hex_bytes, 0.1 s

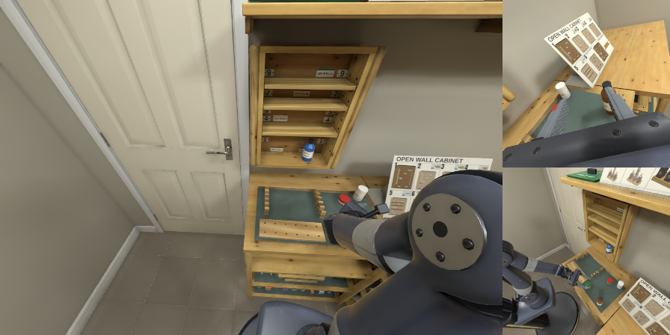R 414 489 331, 81 36 46, 49 0 -87, 62. Base. Camera 1563, 0 65 76, 100 0 0

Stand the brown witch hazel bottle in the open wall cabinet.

76286A8887BF7FF81E6FE800800800
